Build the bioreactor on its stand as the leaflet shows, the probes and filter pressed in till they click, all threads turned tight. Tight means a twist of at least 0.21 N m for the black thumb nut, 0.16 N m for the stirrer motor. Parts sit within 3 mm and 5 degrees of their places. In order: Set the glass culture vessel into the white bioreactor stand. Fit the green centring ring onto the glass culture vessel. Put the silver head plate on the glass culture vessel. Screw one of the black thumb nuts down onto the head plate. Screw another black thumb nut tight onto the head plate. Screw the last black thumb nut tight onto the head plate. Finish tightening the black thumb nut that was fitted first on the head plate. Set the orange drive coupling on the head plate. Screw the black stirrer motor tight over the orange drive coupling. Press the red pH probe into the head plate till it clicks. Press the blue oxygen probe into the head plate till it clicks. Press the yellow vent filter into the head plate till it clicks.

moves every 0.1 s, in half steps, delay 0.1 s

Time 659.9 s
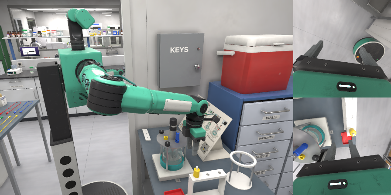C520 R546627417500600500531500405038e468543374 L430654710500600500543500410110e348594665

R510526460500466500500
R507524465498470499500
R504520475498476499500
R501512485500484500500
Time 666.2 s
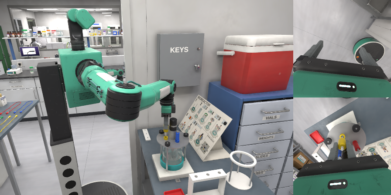C520 R521619461500600500509500600024e479551378 L430654710500600500543500410110e348594665

hold
hold
R497508496
R497516496
R497520496
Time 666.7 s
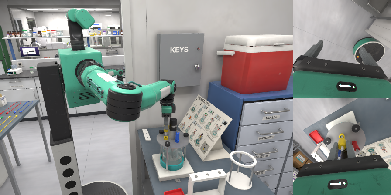C520 R521620461500600500509500600024e479551379 L430654710500600500543500410110e348594665

R496522498
R496526498
R496528498
R498528499
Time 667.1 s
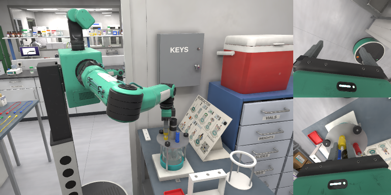C520 R521625461500600500509500600024e480552379 L430654710500600500543500410110e348594665

R499524497
R496518498
R496518498500498500500
R498510499
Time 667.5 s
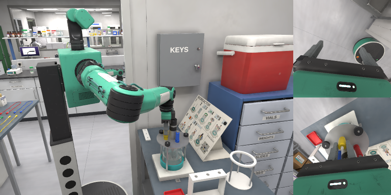C520 R521627461501600500509500600024e480552379 L429654710500600500543500410110e349594665

R498502499
hold
R498500499
hold
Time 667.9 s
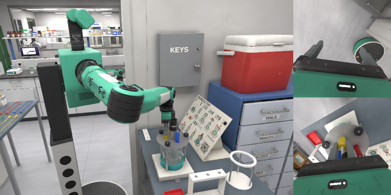C520 R521627461501600500508500600024e480552379 L430654710500600500543500410110e348594665

hold
hold
R498498499
R498496499
hold
hold
hold
hold
hold
R498498499500500500500
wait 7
R498498499500500500512
hold
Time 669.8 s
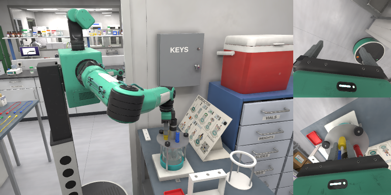C520 R521627461500600500508500600024e480552379 L430654710500600500543501410110e348594665

hold
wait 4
R498496499
R498480499
R498458499
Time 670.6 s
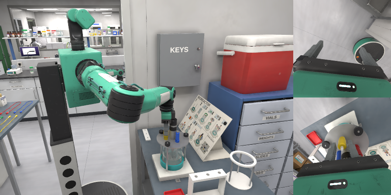C520 R521627461500600500508500600036e480552379 L430654710500600500543500410110e348594665

R496432498
R496412498500500500540
R489402499500502500540
R477404501500502500540
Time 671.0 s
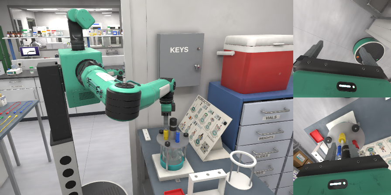C520 R521614461501600500508500600036e478550378 L430654710500600500543500410110e348594665

R462416502500500500522
R456434501
R463454501
R472470501
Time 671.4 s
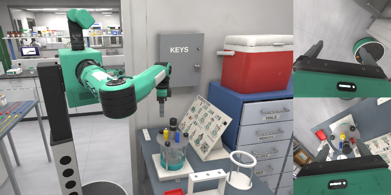C520 R513596461501600500508500600080e474546376 L430654710500600500543500410110e348594665

R484486500
R494496499
hold
hold
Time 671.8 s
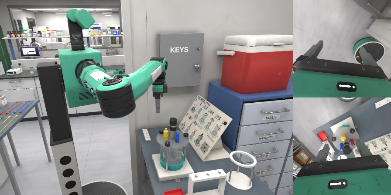C520 R511593462501600500508500600080e474546376 L430654710500600500543500410110e348594665

hold
hold
hold
R499500497
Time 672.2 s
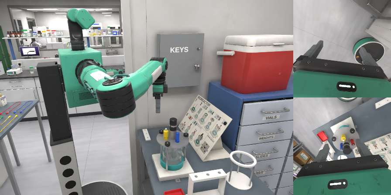C520 R511593462501600500508500600080e474546376 L430654710500600500543500410110e348594665

hold
hold
hold
hold
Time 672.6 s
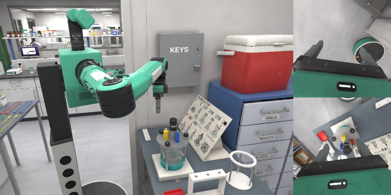C520 R511593462500600500508500600080e474546376 L430654710500600500543500410110e348594665

done
